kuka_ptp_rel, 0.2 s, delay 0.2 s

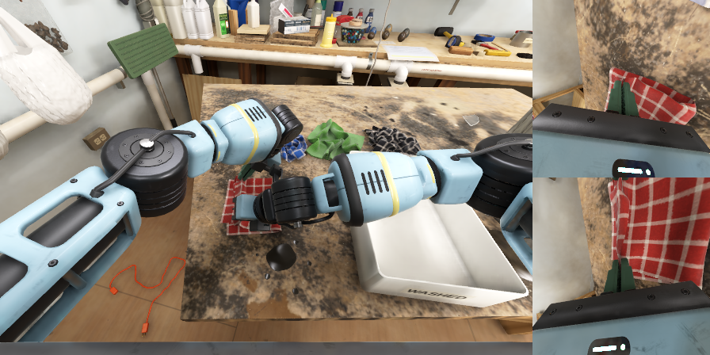R joints 110 21 -104 113 -130 47 -79, 461 65 46, 34 54 -77, 22 -84 -49, 3. L joints 112 -11 -109 38 82 -101 48, 601 70 44, 0 54 -84, 0 -84 -54, 3. Torso joints 426. Base. Head 0 47. Camera 183 0 485, 68 0 -73, 0 -100 0

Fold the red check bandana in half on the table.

R: PTP_REL {A1 -1.08, A2 0.09, A3 -0.20, A4 -0.39, A5 -1.30, A6 -0.39, A7 0.30}
R: GRIP(0.2)
L: PTP_REL {A1 -1.05, A2 -0.80, A3 -0.34, A4 -1.46, A5 -0.60, A6 0.40, A7 -0.32}
L: GRIP(0.0)
